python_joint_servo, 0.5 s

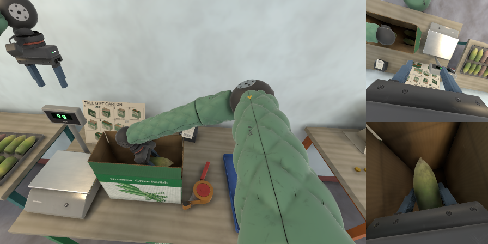R joints 83 35 -117 97 77 -92 -4, 709 -247 220, -18 -50 -85, -94 33 1, 55. L joints 92 27 -81 87 93 -103 40, 851 56 618, -7 3 -100, 34 94 0, 70. Torso joints 920. Base. Camera 235 -224 915, 70 -23 -68, -29 -96 2
right.servo_j([1.447, 0.606, -2.035, 1.692, 1.343, -1.614, -0.066])
right.gripper.move(0.055)
left.servo_j([1.600, 0.477, -1.413, 1.517, 1.623, -1.791, 0.705])
left.gripper.move(0.070)
torso.move(0.920)
base.move(0.000, 0.000, 0.000)

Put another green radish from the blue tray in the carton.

right.servo_j([1.275, 0.525, -2.060, 1.489, 1.150, -1.481, -0.024])
right.gripper.move(0.053)
left.servo_j([1.597, 0.478, -1.414, 1.519, 1.621, -1.789, 0.705])
torso.move(0.922)
base.move(0.000, 0.000, -0.001)
